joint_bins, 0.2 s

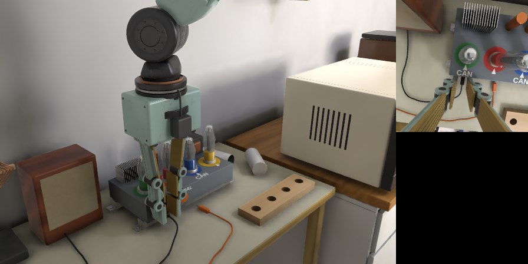R joints -33 59 77 0 43 34, 818 518 53, 1 0 -100, -1 -100 0, 24. Torso joints 145. Base. Camera 319 905 469, 67 -64 -38, -69 -72 -1

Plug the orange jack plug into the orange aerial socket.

128 128 128 128 128 128 34 128 128 128 128
